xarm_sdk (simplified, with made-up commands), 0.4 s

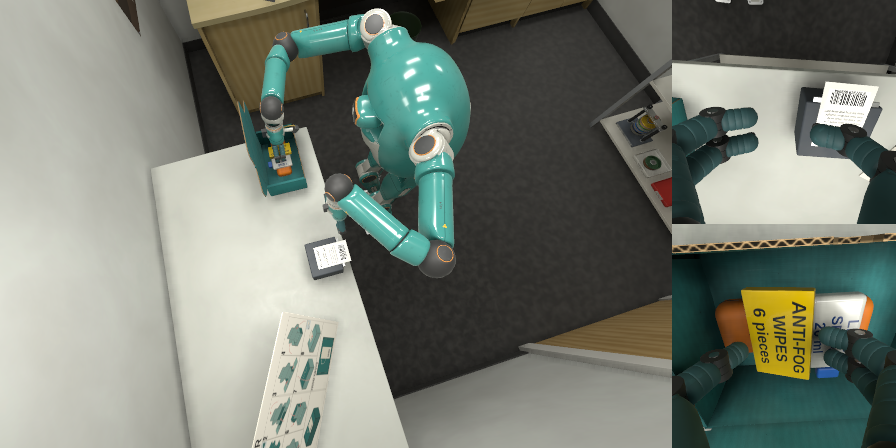R 471 -64 62, 11 2 -99, 4 100 2, 61, tips 0 -39 140, 12 36 140, -12 42 142. L 348 297 169, 4 0 -100, -1 100 0, 40, tips 0 29 129, 12 -28 131, -12 -28 131. Base. Camera 430 604 1145, -7 -28 -96, -96 29 -1
right.set_servo_cartesian([470.7, -64.3, 62.4, 178.6, 6.1, 177.5])
right.set_gripper_position(414)
right.move_thumb(0.0, -39.2, 140.4)
right.move_index(11.5, 36.2, 139.9)
right.move_middle(-11.5, 42.5, 142.4)
left.set_servo_cartesian([348.1, 297.1, 169.0, -180.0, 2.5, -179.7])
left.set_gripper_position(271)
left.move_thumb(0.0, 29.2, 129.2)
left.move_index(11.5, -28.0, 130.6)
left.move_middle(-11.5, -28.1, 130.8)
base.move(0.0, 0.0, 0.0)

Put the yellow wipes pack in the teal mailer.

right.set_servo_cartesian([465.5, -66.3, 74.5, 181.6, 5.8, 177.8])
right.set_gripper_position(468)
right.move_thumb(0.0, -39.0, 139.6)
right.move_index(11.5, 50.6, 144.1)
right.move_middle(-11.5, 43.1, 142.6)
left.set_servo_cartesian([364.6, 286.3, 172.9, -178.5, 2.0, -180.1])
left.set_gripper_position(395)
left.move_thumb(0.0, 38.2, 138.2)
left.move_index(11.5, -43.0, 145.6)
left.move_middle(-11.5, -43.1, 145.8)
base.move(0.0, 0.1, 0.0)
